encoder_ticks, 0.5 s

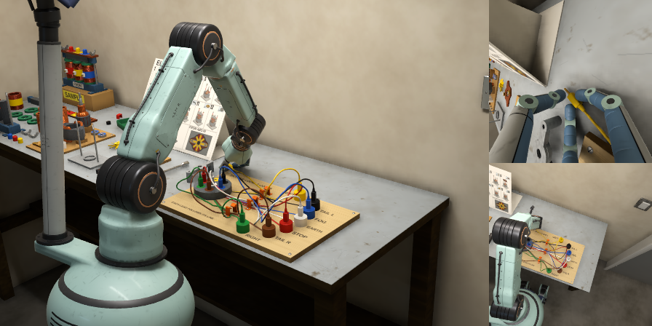R joints 0 30 111 88 38 44, 535 152 18, 38 61 -70, -36 -59 -72, 18, tips 0 -17 147, 15 8 146, -15 8 146. Torso joints 241. Base. Camera -943 -977 782, 75 54 -38, 57 -82 -5
2049,2384,3307,3047,2475,2549,18,0,-17,147,15,8,146,-15,8,146,241,0,0,2048

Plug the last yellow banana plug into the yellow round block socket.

2049,2390,3307,3054,2475,2541,8,0,-8,147,14,8,146,-13,7,146,241,0,0,2048
